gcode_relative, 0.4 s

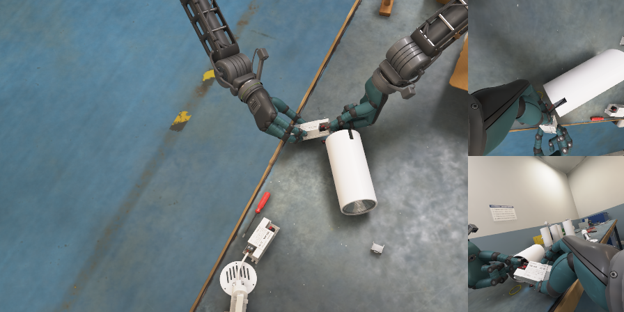R 488 209 37, -5 89 -45, 87 26 41, 34, tips 16 21 124, 24 70 125, 7 70 125, -10 44 56. L 462 285 63, 66 -72 -22, 9 -22 97, 0, tips 15 -42 125, 17 -52 126, 7 -44 68, -10 -41 61. Base. Camera 1242 498 1352, -42 -27 -87, -42 90 -8

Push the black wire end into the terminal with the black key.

T1 G91 G1 X0.0 Y0.0 Z0.0 A0.0 B0.0 C0.0 S18.6
T2 G91 G1 X0.3 Y-1.0 Z0.4
